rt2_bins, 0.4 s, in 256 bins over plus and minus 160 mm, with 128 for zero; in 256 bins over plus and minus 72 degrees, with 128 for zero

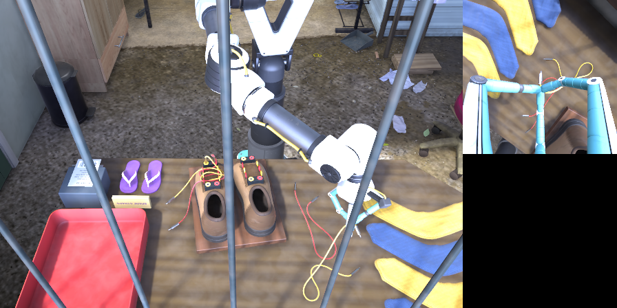R 693 73 929, 8 14 -99, 0 -99 -14, 0, tips 0 -3 166, 5 5 168, -5 4 165. Base. Camera 1241 -305 1835, -69 8 -72, 14 99 -2

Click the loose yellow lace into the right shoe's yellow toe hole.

0 145 130 177 142 137 77 220 128 128 128 128 128 128 128 128 128 128 128 128
